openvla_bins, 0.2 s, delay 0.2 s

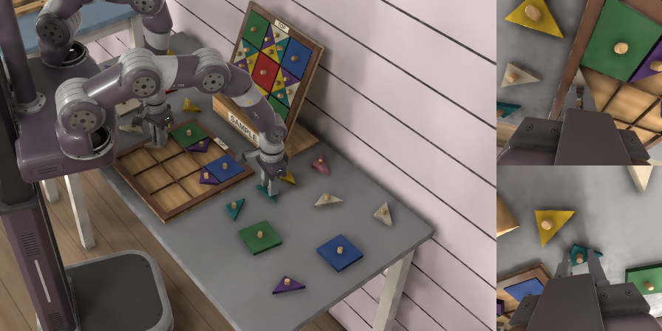R 63 60 1903, -1 72 70, 44 63 -64, 32. L -275 -83 2036, -2 72 69, 76 46 -46, 13. Base. Camera 1389, 1 -72 -69

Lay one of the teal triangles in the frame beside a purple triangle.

128 126 127 128 128 128 0 128 127 127 128 128 128 86 128 128 128
